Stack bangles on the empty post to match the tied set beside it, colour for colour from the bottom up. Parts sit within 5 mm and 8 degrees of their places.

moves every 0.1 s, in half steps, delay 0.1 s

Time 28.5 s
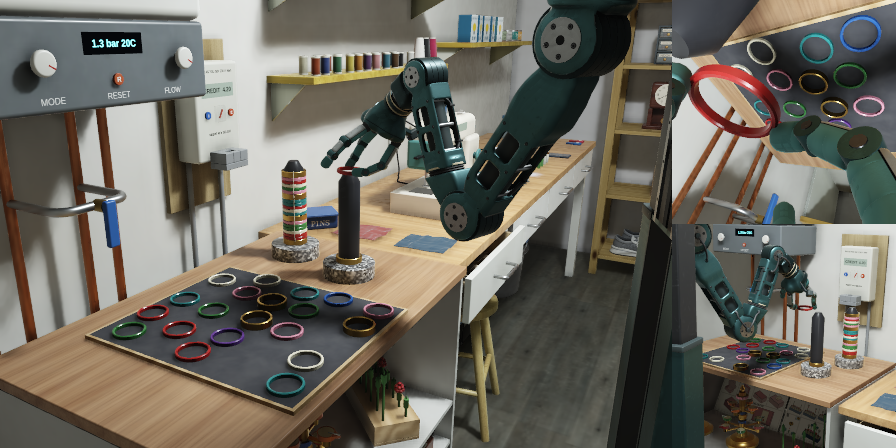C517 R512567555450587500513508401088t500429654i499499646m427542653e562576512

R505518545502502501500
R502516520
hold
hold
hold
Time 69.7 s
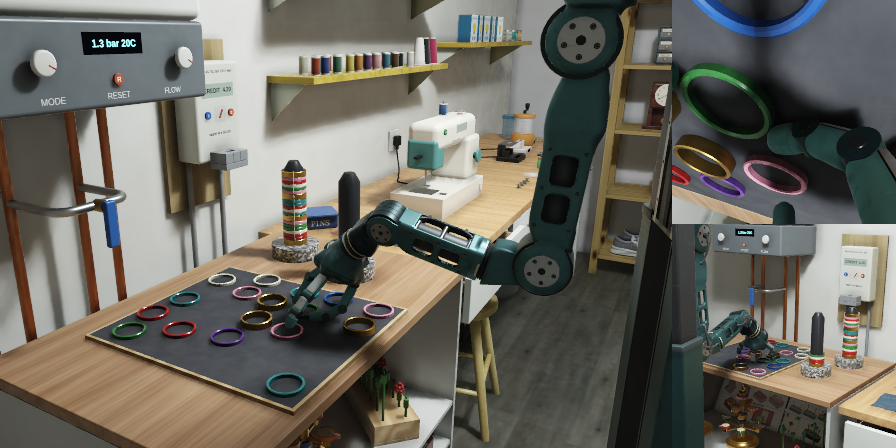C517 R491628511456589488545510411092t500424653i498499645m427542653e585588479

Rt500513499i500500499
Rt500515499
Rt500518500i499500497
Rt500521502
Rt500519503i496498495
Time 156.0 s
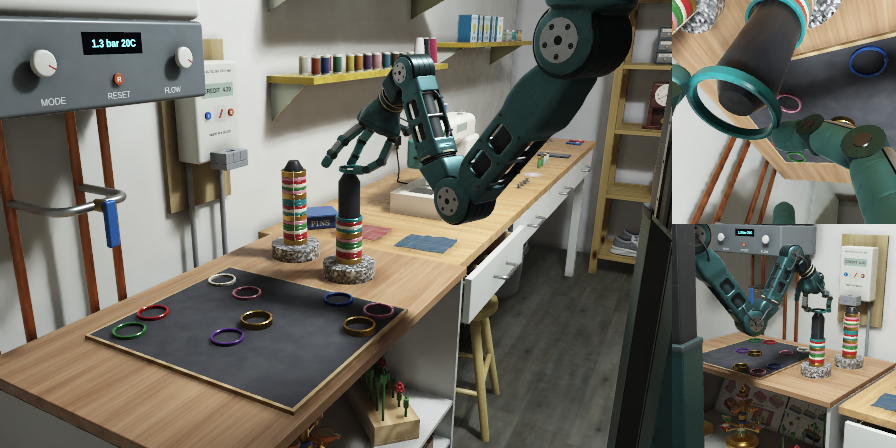C517 R512569565457590498512503401087t500429652i500500645m427542653e560572518

R498534499
R501540498
R500554500502500501500
R500566500
R500568500
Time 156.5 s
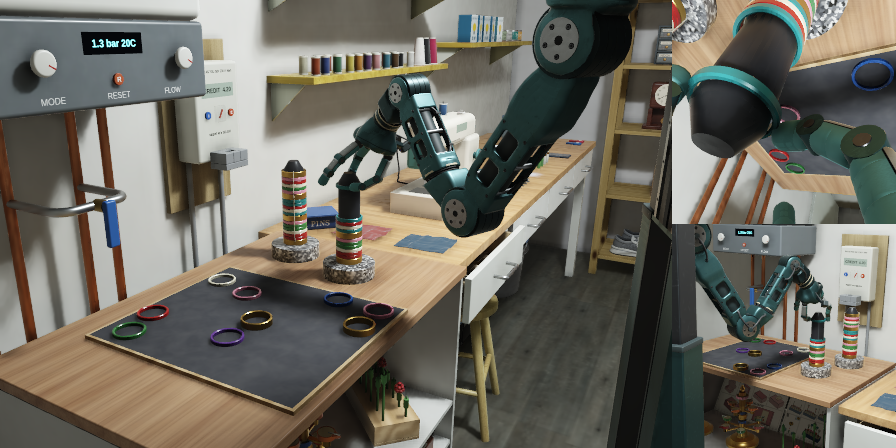C517 R510580565458591499512505401087t500429652i500500645m427542653e564576512

R500560500
R500546500
R500530500
hold
R501504498
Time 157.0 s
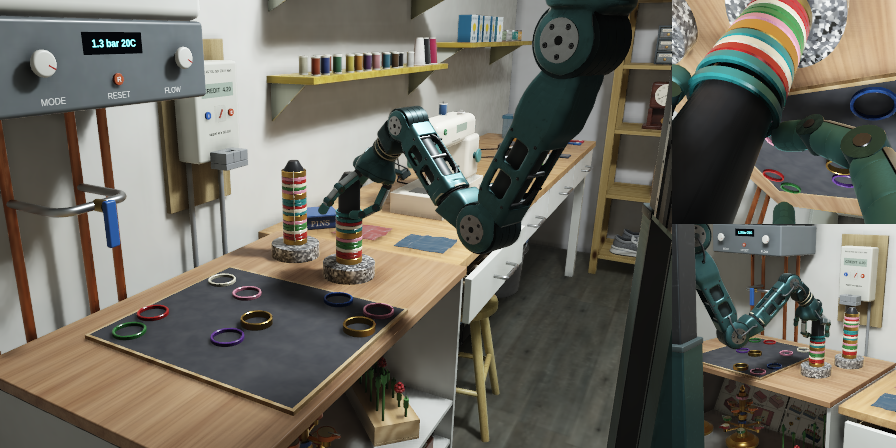C517 R510594565458591499512505401087t500429652i500500645m427542653e569581505

hold
hold
Rt500493500i497498498
Ri495497497
Rt500492499i493496495
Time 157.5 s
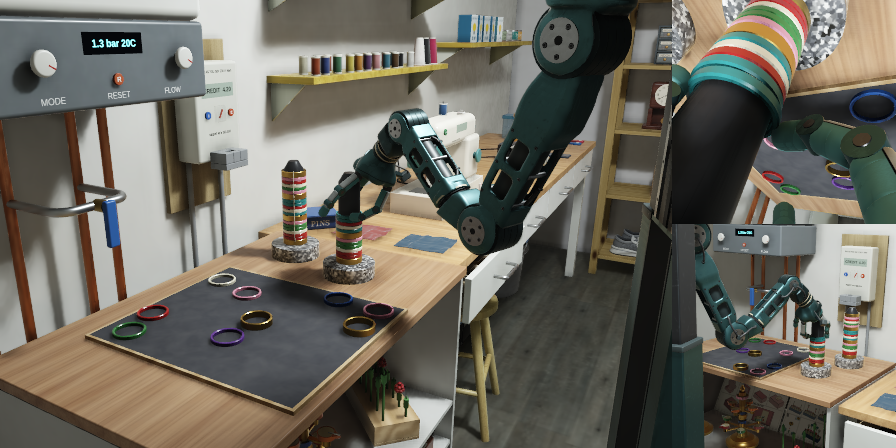C517 R510594565457591499512505401087t500428652i500500645m427542653e569581505

Rt500492498i494496495
Rt500493499i495497496
Rt500494499i498499498
Ri501501501
Ri504502503
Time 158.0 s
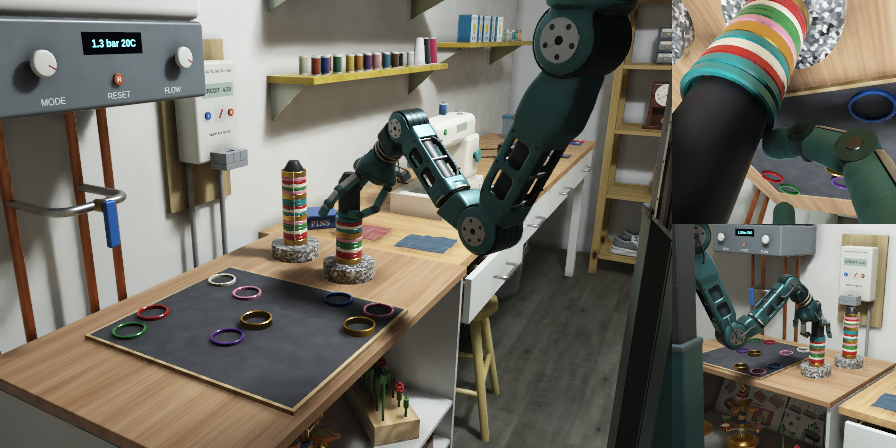C517 R510594565458591499512505401099t500416650i495497642m427542653e569581505

Ri507504505
Ri508505505
Rt500501501i503502502
Rt500502501i499499499
Rt500503502i496498498
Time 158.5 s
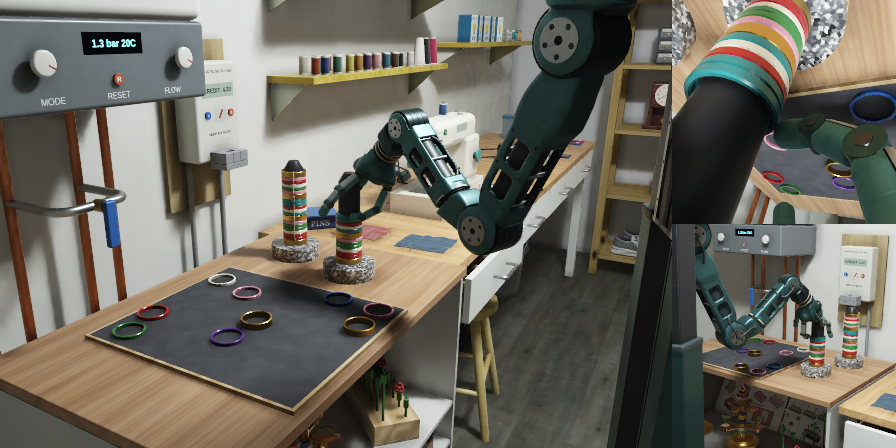C517 R510594565457591499512505401098t500415650i502501647m427542653e569581505

Rt500503501
Rt500503501
Ri499499499
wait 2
R516498500
R533494499500502500500
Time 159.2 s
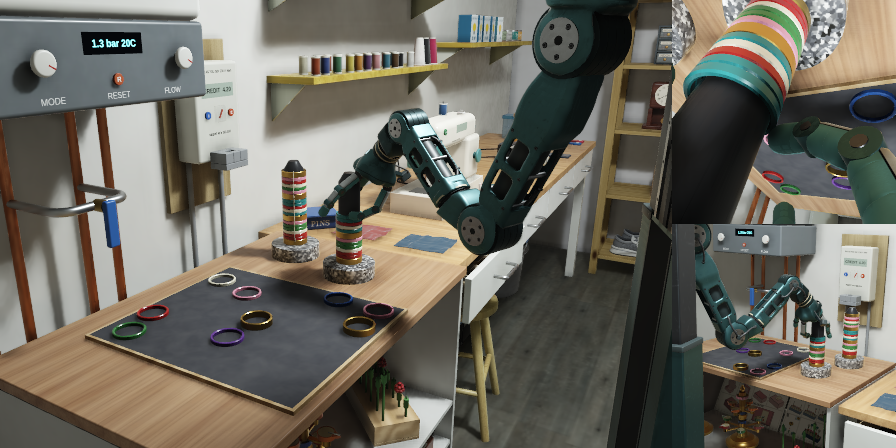C517 R511594565457591499512505401095t500419652i498499644m427542653e569581505

R550496483502506501500
R551500461502512501500
R531514430503516502500
R502524408506518501500
R478530401504514500500
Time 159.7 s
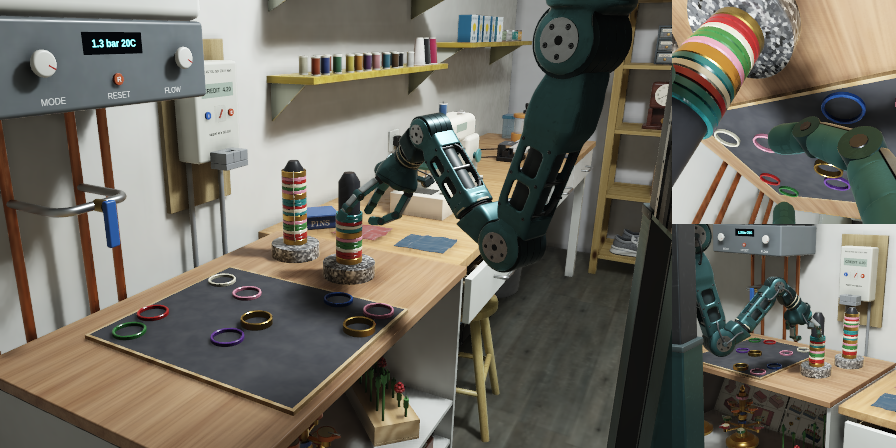C517 R521596554456590506502507400095t500419652i498499644m427542653e577585495

R463532406502510501500
R453534411
R443532417
R436532420500496500500
R431532424500492500500
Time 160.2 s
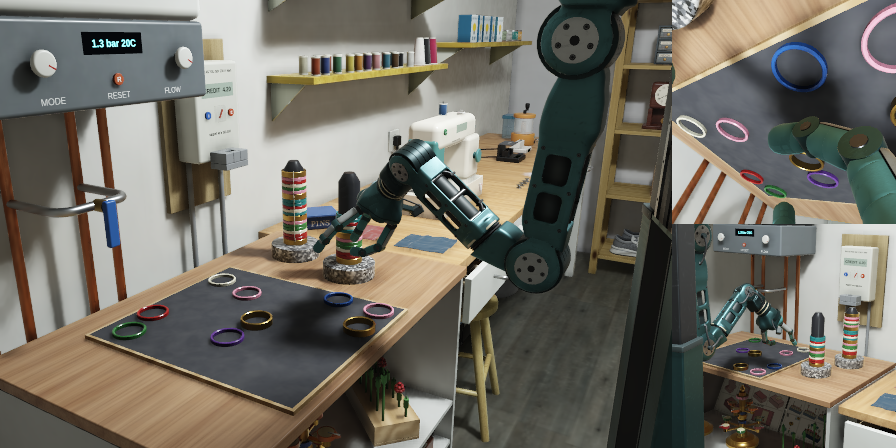C517 R509604530457589510496509401095t500419652i498499644m427542653e584588481

R427532428500490500500
R423530430499488502500
R424528433499486502500
R424528433498486499500
R425532434498490499500
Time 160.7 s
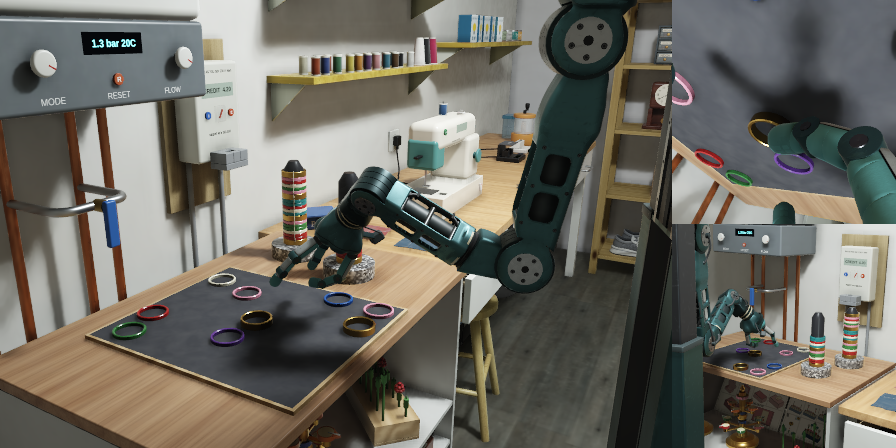C517 R489612511456589506506510401095t500419652i498499644m427542653e577587480

R429536439499492502500
R443538454499494502500
R461534472
R482520487
hold
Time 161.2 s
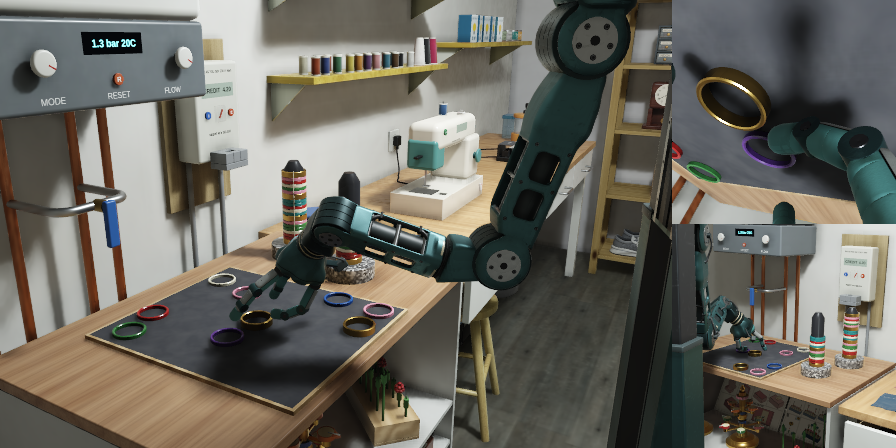C517 R474622498456590503511509401095t500419652i498499644m427542653e566585478

R502500501
hold
hold
hold
R487500499500500504500
R473504498500500507500
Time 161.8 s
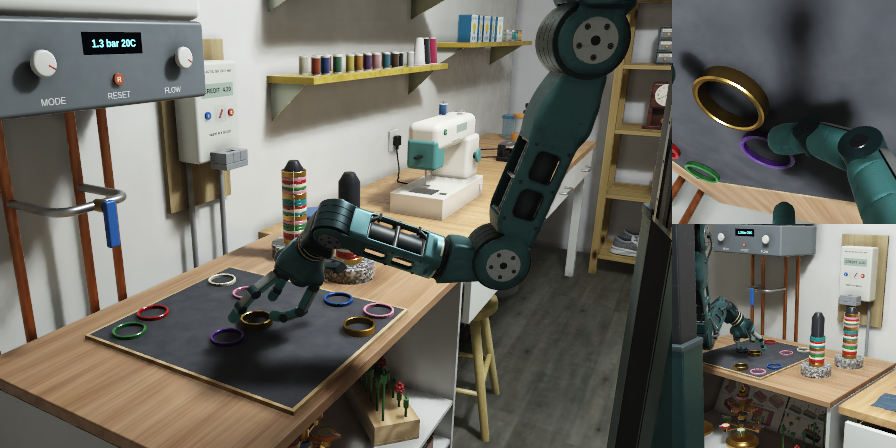C517 R473622498455589503511509401095t500419652i498499644m427542653e566585478

R467514497499498506500
R467526497500498504500
R478528498
R491524499
hold
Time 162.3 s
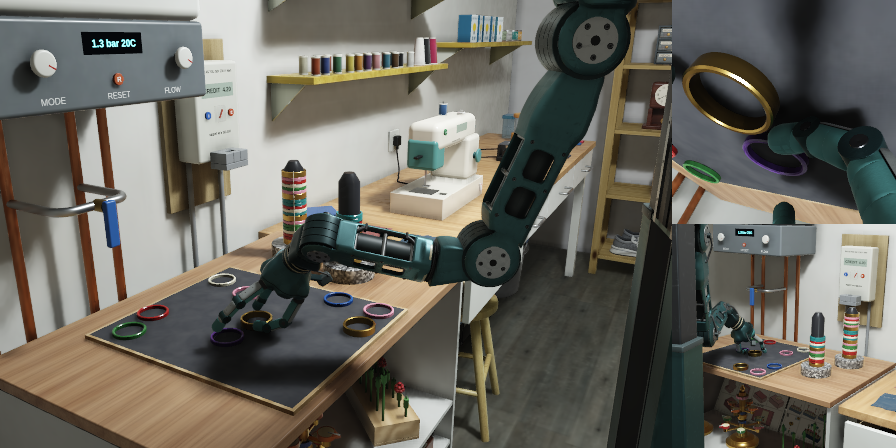C517 R466627498451587503512510401095t500419652i498499644m427542653e562584478

R500504500
hold
R500500500
Rt500512501
Rt500513501
Rt500513500
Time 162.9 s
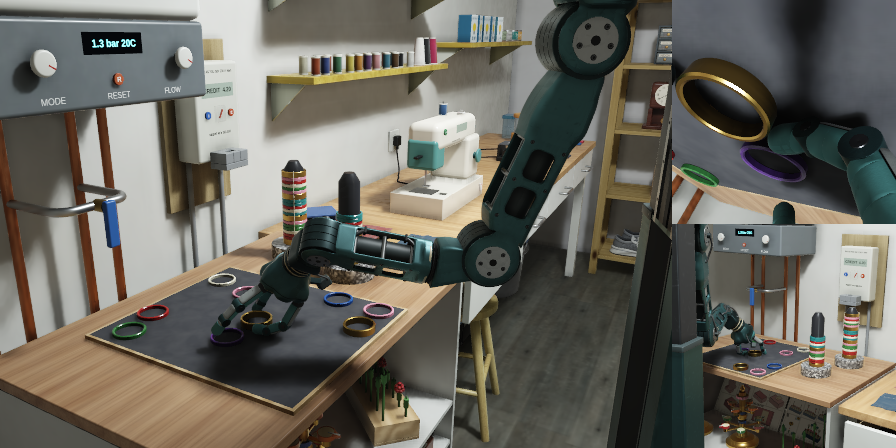C517 R466628498451587503512510401094t500421652i498499644m427542653e562584478

Rt500514499
Rt500515499i498499499
Rt500519499i497498498
Rt500521501i495497497
Rt500521503i494496496
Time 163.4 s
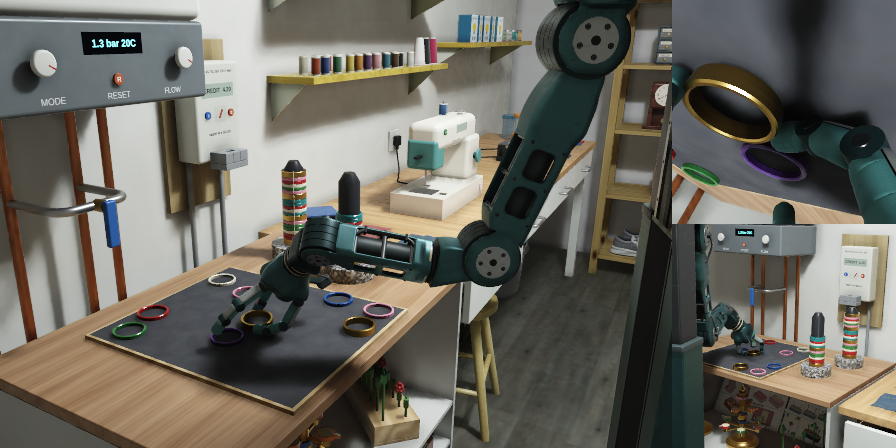C517 R466628498451587503512510401087t500429650i500500645m427542653e562584478

Rt500516504i492495494
hold
hold
hold
R500496500
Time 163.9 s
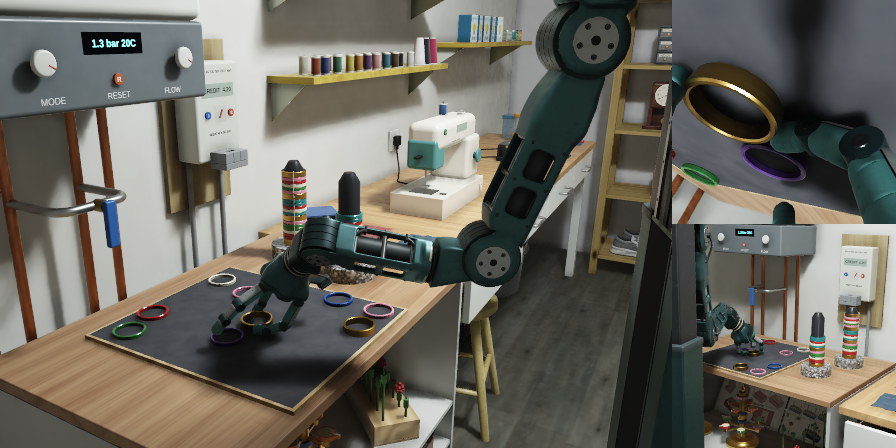C517 R466628498451587503512510401088t500429652i499500645m427542653e562584478

R500490500
R501474503
R503456507
R514438520497500501500
R523424535495498501500
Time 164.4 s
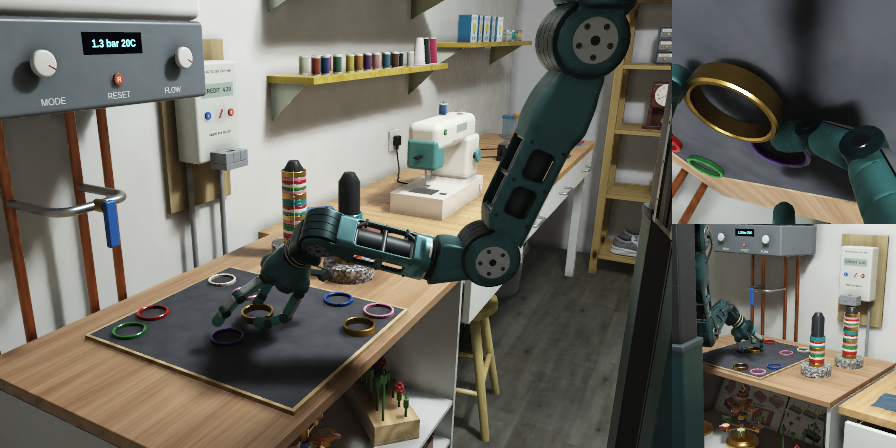C517 R466624498451587503512510401087t500429652i500500645m427542653e562584478

R534422548493498500500
R541428560495498501500
R545434565495498501500
R546436567
R546436567
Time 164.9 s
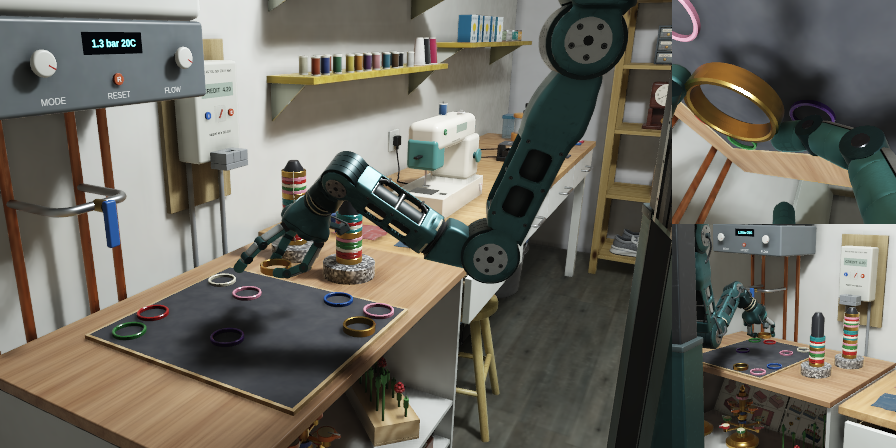C517 R476603511450587497513504401087t500429652i500500645m427542653e564584483

R546438567500498500500
R548438568
R547438570
R545438569
R545438569
